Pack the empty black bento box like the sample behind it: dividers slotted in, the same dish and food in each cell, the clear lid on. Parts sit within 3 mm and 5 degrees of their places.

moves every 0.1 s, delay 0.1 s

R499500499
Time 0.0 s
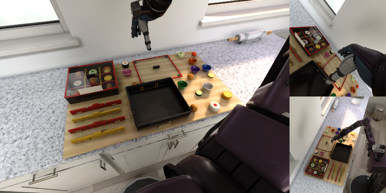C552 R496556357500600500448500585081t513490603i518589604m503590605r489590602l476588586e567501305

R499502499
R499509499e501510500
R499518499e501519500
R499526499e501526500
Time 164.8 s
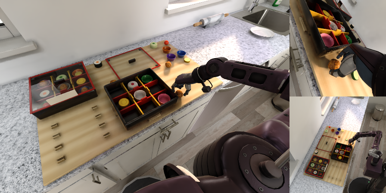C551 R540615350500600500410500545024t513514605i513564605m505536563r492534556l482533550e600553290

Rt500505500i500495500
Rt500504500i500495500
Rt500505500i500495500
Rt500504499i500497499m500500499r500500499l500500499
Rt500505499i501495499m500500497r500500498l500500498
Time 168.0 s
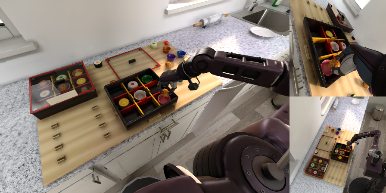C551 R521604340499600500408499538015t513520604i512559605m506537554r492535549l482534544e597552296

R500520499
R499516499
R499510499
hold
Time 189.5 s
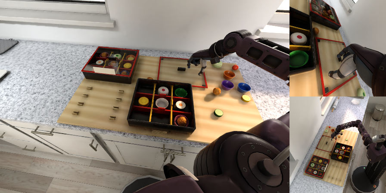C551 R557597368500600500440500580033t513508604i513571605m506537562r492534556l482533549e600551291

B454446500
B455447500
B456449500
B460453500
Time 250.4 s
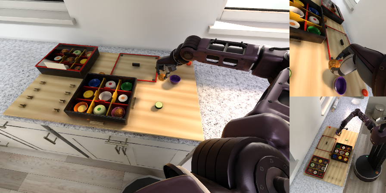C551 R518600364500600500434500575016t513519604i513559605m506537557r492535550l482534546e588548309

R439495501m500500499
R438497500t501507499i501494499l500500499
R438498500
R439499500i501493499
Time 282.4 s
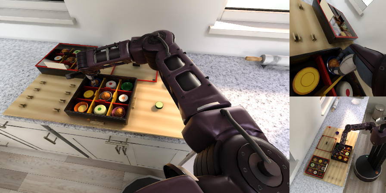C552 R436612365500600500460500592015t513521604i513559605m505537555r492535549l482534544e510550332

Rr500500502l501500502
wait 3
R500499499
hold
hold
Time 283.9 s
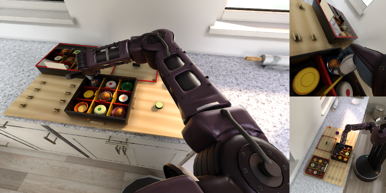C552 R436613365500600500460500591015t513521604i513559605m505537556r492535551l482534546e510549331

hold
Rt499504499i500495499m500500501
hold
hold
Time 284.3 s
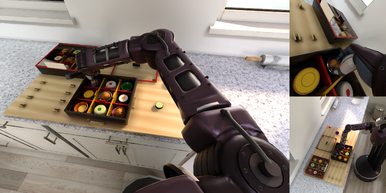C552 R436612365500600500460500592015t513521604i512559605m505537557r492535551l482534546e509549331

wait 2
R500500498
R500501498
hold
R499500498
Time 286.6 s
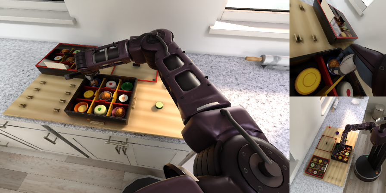C552 R435612365500600500460500592015t513520605i512558605m505538555r492536548l482534544e509549331

Rm500500502r500499502
Rt500504499
hold
hold
R500499499
hold
R500499500
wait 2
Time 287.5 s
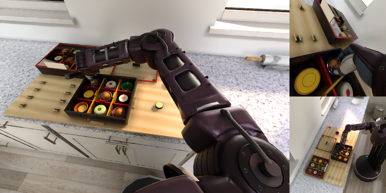C552 R435612365500600500460500592015t513520604i512559605m505537557r492534551l482534545e509549331

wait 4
R500500499
R501499499
hold
R501499499
hold
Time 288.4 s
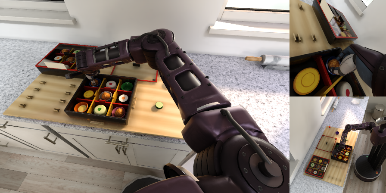C552 R436612365500600500460500592015t513520604i512559605m505537557r492534551l482534545e509549331

R500501499
hold
Rt499505499i501496500l501500501
hold
hold
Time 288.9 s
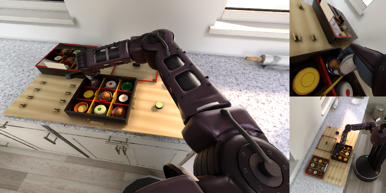C552 R436612365500600500460500592015t513520604i512559605m505537557r492534551l482534546e510549331

hold
Rt500503499
R500499498t500501500i500499500
Rt500499500i500501500
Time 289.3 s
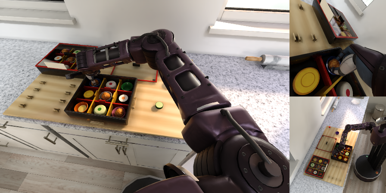C552 R436612365500600500460500592015t512521604i513559605m505537557r492534551l482534546e510549331

Rt500497500i500503500
Ri500503500
hold
Rm500499502r500500502l500500501
R500498499t501499500m500499504
R500496499r500500503l500500501
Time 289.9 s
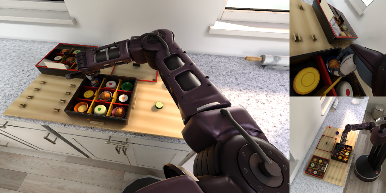C552 R436612365500600500460500592020t512518604i513563606m505537558r492534552l482534547e510549331

R499495499i500499500m500500503l500500501
R499494498l500500501
R499490498r500500501l500500501
R500485498m500500501l500500501
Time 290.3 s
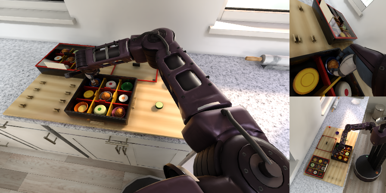C552 R436611365500600501460500592020t513517604i513562606m505536562r492534554l482534548e510548331

R500480499r500499501
R500478499
R499481499l500499501
R499488498
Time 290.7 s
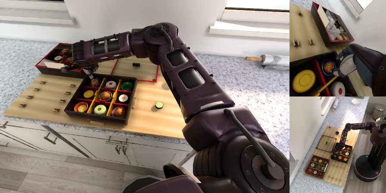C552 R436603365500600501460499592020t513517604i513562606m505536562r492534555l482534549e511545331

R500494498
R500497499
hold
hold
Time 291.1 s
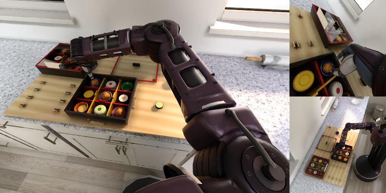C552 R436601365500600500460500592020t513517604i513562606m505536562r492533555l482533550e511543331

hold
R505493500500501500500t500498500i500502499e504492500
R513487503500502500500
R528487508500503500500i500502500
R542492513500503500500
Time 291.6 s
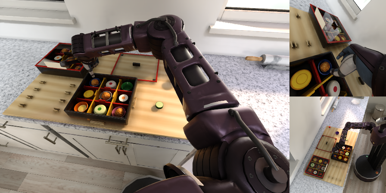C552 R439598366500600501461500592022t513515604i513564605m505536562r492533555l482533550e513541332

R551497516500504500500
R554498517500504500500e547497503
R556499517500504500500e549497500
R555499517500503500500
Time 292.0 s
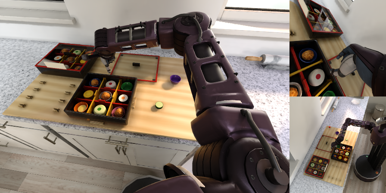C552 R458597373500600500466499594023t513515604i513564605m505536562r492533555l482533550e529540333

R556500518500504499500
R555499518500504499500
R555499518500504500500
R555499517500503500500e540502489
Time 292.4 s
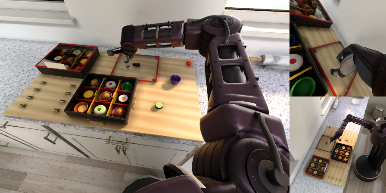C552 R479597380500600500470500596023t513515604i513564605m505536562r492533555l482533550e546541332

R556500518500504500500e537502488
R556500517500504499500e534502487
R555500517500504500500
R555499518500504500500
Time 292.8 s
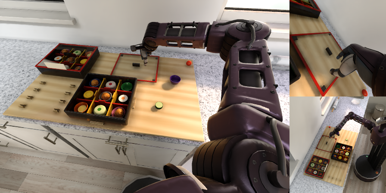C552 R501598387500600500475500597023t513515604i513564605m505536562r492533555l482533550e561542328

R555499518500504500500
R556499518500504499500
R556499518500504499500
R555499517500504500500
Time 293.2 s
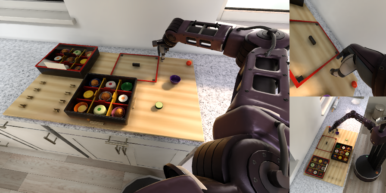C552 R522598395500600500480500598023t513515604i513564605m505536562r492533555l482533550e571544322

R555499517500504500500
R555499517500503500500e509502494
R554500518500503499500e505501495
R554500518501504500500e502501498
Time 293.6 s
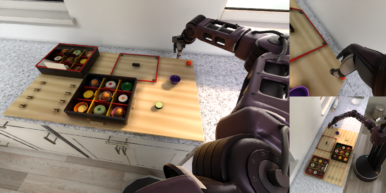C552 R544597402500600499484501599023t513515604i513564605m505536562r492533555l482533550e577546319

R551503517501504500500
R545506514500504500500
R530512510500503499500
R517515505
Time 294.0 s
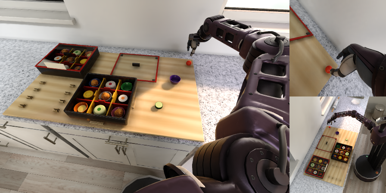C552 R563599408499600499490500599023t513515604i513564605m505536562r492533555l482533550e576547319

R506514501501501499500
R501509499
R499504498500501500500
hold
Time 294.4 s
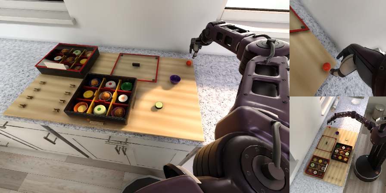C552 R566604409500600500491500600023t513515604i513564605m505536562r492533555l482533550e575549320

hold
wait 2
R499506499
R498513500
R498520500
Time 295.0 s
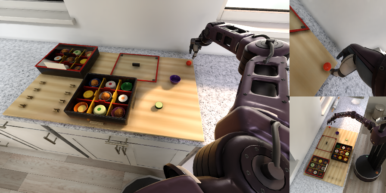C552 R566605409500600500491500600023t513515604i513564605m505536562r492533555l482533550e574550320

R498521500501500500500
R498519499
R498515499
R499509499
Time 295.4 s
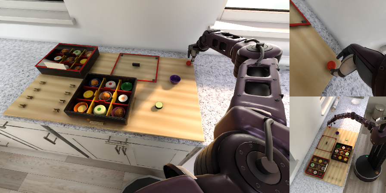C552 R565613410500600500491500600023t513515604i513564605m505536562r492533555l482533550e573553321

R500506498
R499502498
hold
hold
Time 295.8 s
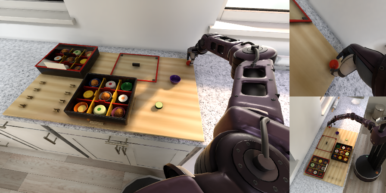C552 R565616410500600500491500600023t513515604i513564605m505536562r492533555l482533550e572554322

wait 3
Rt500505500i500495500
hold
Ri500495500
Rt500504500i500495500
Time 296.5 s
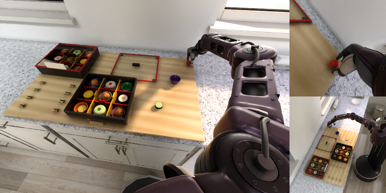C552 R565616410500600500491500600017t513519604i513560605m505536562r492533555l482533550e572554322

Ri500495500
Rt500503500i500495500
Rt500502500i500497499
Rt501506499i501493498m500500498r500500498l501500499
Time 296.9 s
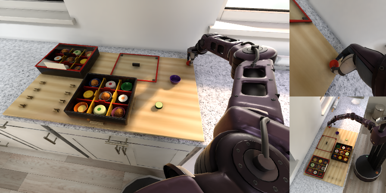C552 R565616410500600500491500600013t513521604i513557606m505536562r492533555l482533550e572554322

Ri501494498m500500497l501500498
Rt501508498i501493498r500500497
Rt500508498m500500497l500500498
R499498499r500500498l500500498
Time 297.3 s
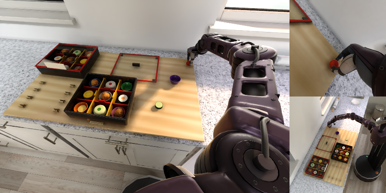C552 R565616410500600500491500600012t513522604i513555605m505536560r492533553l482533548e572554322

R499496499t500507499m500500497r500500498
R499490498
R499484498m500500498r500501498l500501498
R500477498
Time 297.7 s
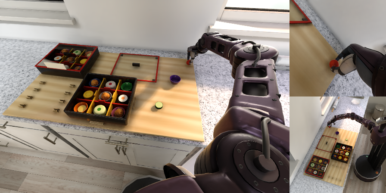C552 R565614410500600500491500600011t513522605i513555605m505536556r492533551l482533546e572554322

R499474498
R497470497500497500500
R492469495500495500500m500501499r499501499
R479474487500492500500e510488492
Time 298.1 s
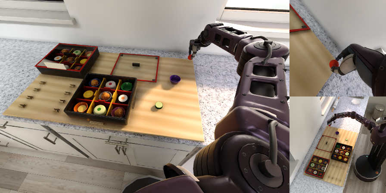C552 R565604409500600500489500599011t513522605i513555605m505537555r492534549l482534544e574550320

R464482478500491500500
R453491472500492500500
R449494470500494500500
R448496470500495500500
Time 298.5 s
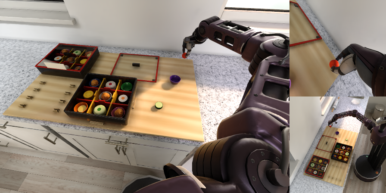C552 R551598402500600500479500598012t513522605i513555605m505537555r491535549l482534544e579547317

R449497470499495500500
R448498470499496500500
R448498470499496500500e493494505
R448499470500496500500
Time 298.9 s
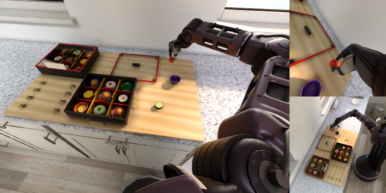C552 R532597391501600500474500596012t513522605i513555605m505537555r491535549l482534544e581547316

R449499470500495500500
R449500470500495500500
R449500470499495501500
R449500471499494501500
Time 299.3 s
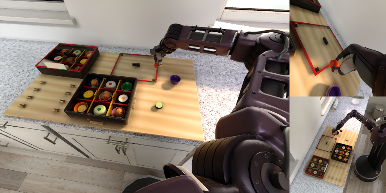C552 R512597379501600501468500595012t513522605i513555605m505537555r491535549l482534544e576545319

R448499470499494500500e475493515
R448499471500494500500e473491515
R449499470500494500500e470492515
R452502472500494500500e469495514
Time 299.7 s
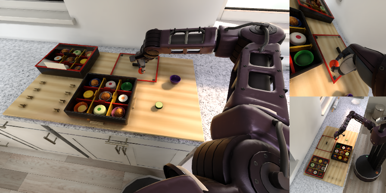C552 R493597369500600500460500592012t513522605i513555605m505537555r491535549l482534544e567542325

R457504474500495500500
R469509482500496500500
R481512488500496501500
R491512494
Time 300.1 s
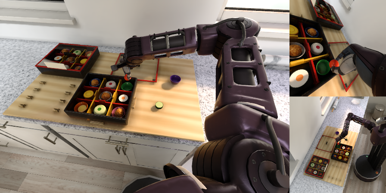C552 R478599360501600500455500589012t513522605i513555605m505537555r491535549l482534544e556541330

R497509497
R499504499500499500500
hold
hold
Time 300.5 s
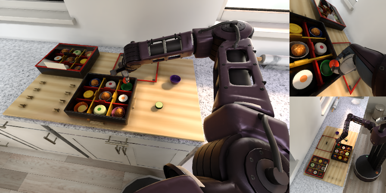C552 R477603359500600500453500588012t513522605i513555605m505537555r491535549l482534544e554543330

Ri500494499
hold
hold
hold
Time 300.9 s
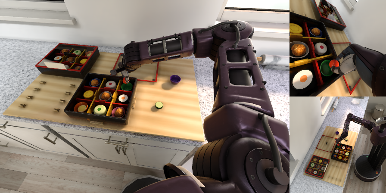C552 R477603359500600500453500588012t513522605i512556605m505537555r491535549l482534544e554543330

R500508499
R501516499
R501521498
R500520499
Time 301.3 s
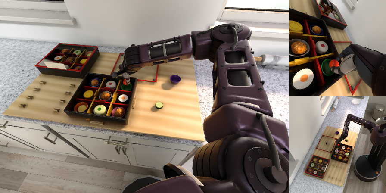C552 R477606360500600500452500588012t513522605i512556605m505537555r491535549l482534544e554544331

R499515499
R499510499
hold
hold
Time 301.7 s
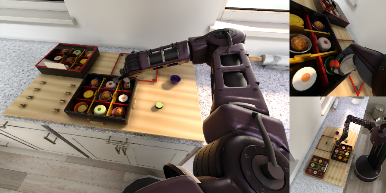C552 R477612359500600500452500588012t513522605i512556605m505537555r491535549l482534544e553548331

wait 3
Rt500503499i501497499
R500498499t499500500i500499500
Rt500498500i500502500
R500497498t500496500i500504500
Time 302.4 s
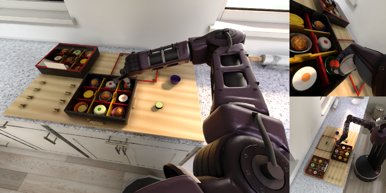C552 R477612360500600500453500588013t512521605i512557605m505537555r491535549l482534544e553548331

R499496498t500495500i500506500m500500502r500500502l500500501
R499495499i500504500m500499504r500499504l500498502e499494500
R499492499m500499506l501498503
R500486499r500499504
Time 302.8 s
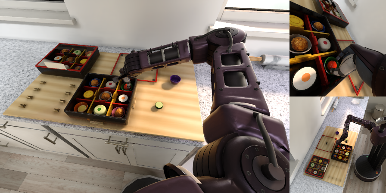C552 R477611359500600500453500588020t512517605i512562605m505537557r491534551l482533546e553547331

R500477499m500500503r500500502
R500470499m500500502r500500502l500500501
R499471498l500500501
R499476498l500500501
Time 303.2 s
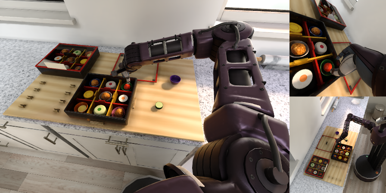C552 R477602360500600500453500588020t512516605i512562605m505536562r491534554l482532548e554543330

R499484499r500500501l500500501
R500489500
R500495499
Rl500501501
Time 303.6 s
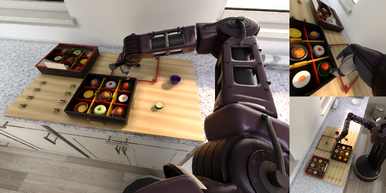C552 R477596359500600500453500588020t512516605i512562605m505536562r491534555l482532549e555541330

hold
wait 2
R499500499500505500500t500506500i500495500
R498501500500511500500
R497501500500517499500t500505500i500495500e485497504
